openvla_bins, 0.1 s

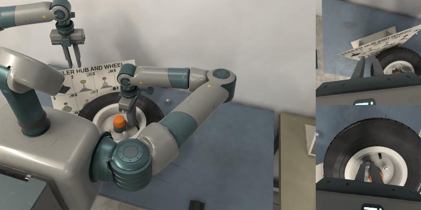R -113 69 1220, -1 69 72, -30 69 -66, 18. L -369 -181 1232, -1 69 72, 100 -4 5, 27. Base. Camera 1086, 1 -69 -72

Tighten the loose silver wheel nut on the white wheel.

128 128 128 128 129 129 0 128 128 128 128 128 128 53 128 128 128
